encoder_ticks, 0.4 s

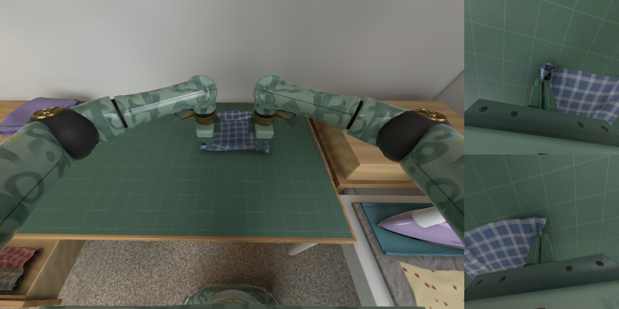R joints 88 18 -87 74 110 -102 -2, 576 -91 829, 1 1 -100, -100 1 -1, 2. L joints 89 15 -88 69 110 -102 -5, 584 79 825, 1 0 -100, 100 -1 1, 3. Torso joints 256. Base. Head 0 52. Camera 177 0 1284, 62 0 -78, 0 -100 0
3051,2257,1059,2885,3302,884,2022,2,3056,2220,1048,2835,3299,892,1996,3,256,0,0,2048,2049,2635

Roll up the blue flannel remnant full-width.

3050,2257,1057,2887,3300,883,2024,0,3052,2219,1047,2834,3297,895,1994,0,256,0,0,2048,2049,2636
